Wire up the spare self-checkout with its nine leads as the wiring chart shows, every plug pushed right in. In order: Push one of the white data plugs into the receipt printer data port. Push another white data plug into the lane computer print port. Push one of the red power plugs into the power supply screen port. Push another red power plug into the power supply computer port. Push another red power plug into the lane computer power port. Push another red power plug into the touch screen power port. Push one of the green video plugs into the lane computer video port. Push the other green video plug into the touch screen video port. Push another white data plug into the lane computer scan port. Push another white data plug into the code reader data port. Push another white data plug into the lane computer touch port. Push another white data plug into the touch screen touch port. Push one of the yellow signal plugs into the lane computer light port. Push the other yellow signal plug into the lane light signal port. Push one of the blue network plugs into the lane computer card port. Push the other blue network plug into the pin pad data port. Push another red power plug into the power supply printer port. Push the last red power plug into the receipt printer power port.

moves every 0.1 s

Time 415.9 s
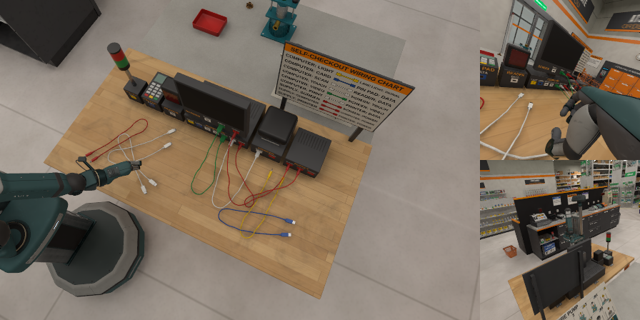C569 R394784351519591538593471521015t517526606i517568607m506543574e310677294

R483503503495494499500
R491502502
R497500502499499500500
R499500501
hold
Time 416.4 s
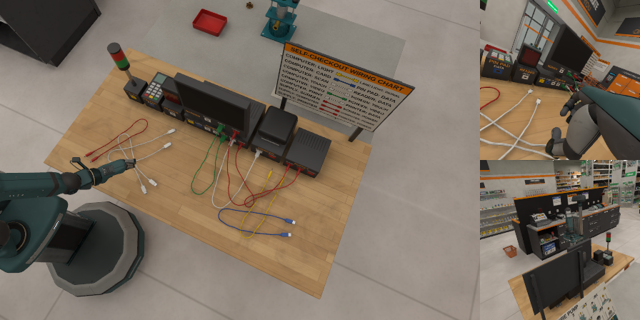C569 R389785352518592534592472528015t517526606i517568607m506544574e308676293

hold
B504500500
B512500500
B522500500
B531500500
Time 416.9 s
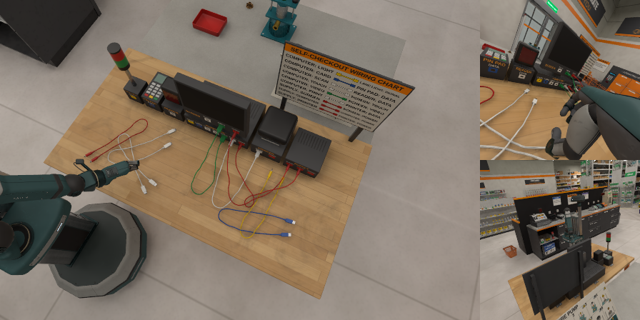C569 R394785349518592534592472528015t517526606i517568607m506544574e312676291

B539500500
B546500500
B553500500
B560500500
B565500500
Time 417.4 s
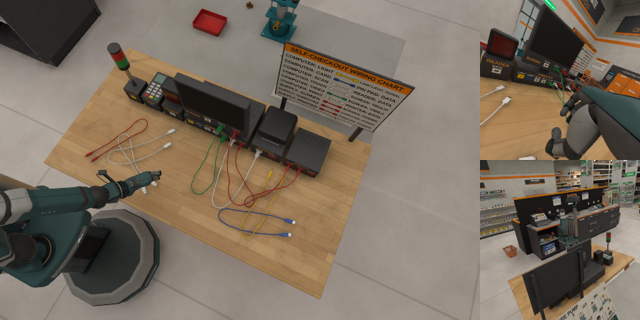C569 R418785338518592534592472528015t517526606i517568607m506544574e334676281

B569500501
B572500501
B574500501
B574500500
B573500500
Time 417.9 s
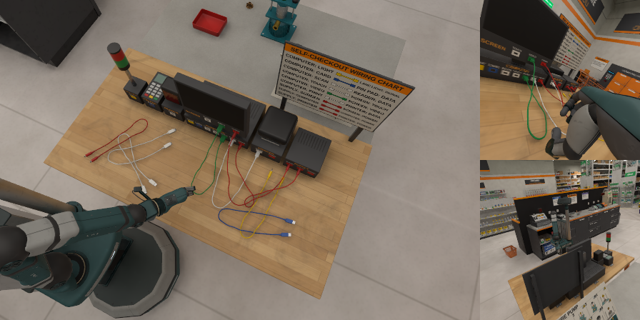C569 R452785322518592534592472528015t517526606i517568607m506544574e368676265

B572500501
B569500501
B565500501
B560500500
B554500500
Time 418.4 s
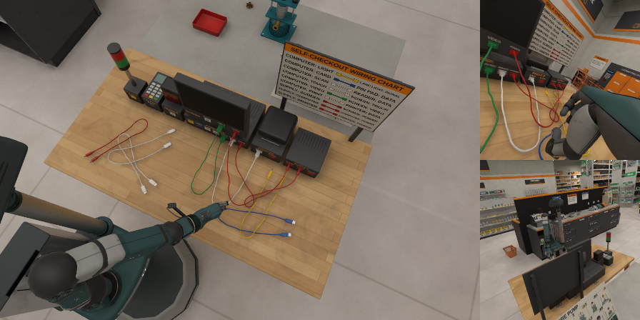C569 R483785308518592535592472528015t517526606i517568607m506544574e399676250

B547500500
B539500501
B530500501
B522500500
B513500500
